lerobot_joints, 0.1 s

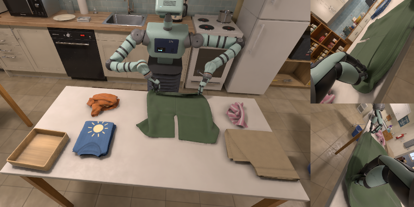R joints 53 47 -43 123 85 -79 16, 435 -55 855, 14 0 -99, 23 97 4, 0, tips 13 33 105, 18 44 105, 5 45 105. L joints 28 95 -41 138 32 -41 81, 435 270 856, 24 -9 -97, -90 35 -25, 0, tips 13 -39 102, 19 -47 106, 2 -44 104. Torso joints 188. Base. Camera 1355 -2 1610, -72 -4 -70, -8 100 2
{"right_j1.pos": 52.7, "right_j2.pos": 47.4, "right_j3.pos": -43.4, "right_j4.pos": 122.7, "right_j5.pos": 85.2, "right_j6.pos": -79.2, "right_j7.pos": 15.7, "right_grip.pos": 0, "right_thumb_x.pos": 12.7, "right_thumb_y.pos": 33.4, "right_thumb_z.pos": 104.8, "right_index_x.pos": 18.2, "right_index_y.pos": 44.2, "right_index_z.pos": 105.3, "right_middle_x.pos": 4.6, "right_middle_y.pos": 44.8, "right_middle_z.pos": 105.5, "left_j1.pos": 27.6, "left_j2.pos": 95.1, "left_j3.pos": -40.8, "left_j4.pos": 138.2, "left_j5.pos": 31.8, "left_j6.pos": -41.3, "left_j7.pos": 81.2, "left_grip.pos": 0, "left_thumb_x.pos": 12.8, "left_thumb_y.pos": -38.8, "left_thumb_z.pos": 102.3, "left_index_x.pos": 18.8, "left_index_y.pos": -47.1, "left_index_z.pos": 106.1, "left_middle_x.pos": 1.9, "left_middle_y.pos": -44.2, "left_middle_z.pos": 104.3, "t1.pos": 188.1, "forward.pos": 0.0, "left.pos": 0.0, "turn_left.pos": 0.0}

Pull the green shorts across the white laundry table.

{"right_j1.pos": 54.2, "right_j2.pos": 48.9, "right_j3.pos": -44.3, "right_j4.pos": 123.0, "right_j5.pos": 92.5, "right_j6.pos": -80.4, "right_j7.pos": 14.9, "right_grip.pos": 0, "right_thumb_x.pos": 17.7, "right_thumb_y.pos": 68.3, "right_thumb_z.pos": 84.3, "right_index_x.pos": 15.4, "right_index_y.pos": 22.3, "right_index_z.pos": 93.3, "right_middle_x.pos": 4.2, "right_middle_y.pos": 32.5, "right_middle_z.pos": 98.8, "left_j1.pos": 33.8, "left_j2.pos": 99.1, "left_j3.pos": -45.6, "left_j4.pos": 139.1, "left_j5.pos": 44.6, "left_j6.pos": -37.7, "left_j7.pos": 68.4, "left_grip.pos": 0, "left_thumb_x.pos": 17.2, "left_thumb_y.pos": -65.0, "left_thumb_z.pos": 86.1, "left_index_x.pos": 15.6, "left_index_y.pos": -22.6, "left_index_z.pos": 92.9, "left_middle_x.pos": 3.8, "left_middle_y.pos": -35.1, "left_middle_z.pos": 99.3, "t1.pos": 188.1, "forward.pos": -0.2, "left.pos": 0.0, "turn_left.pos": 0.0}
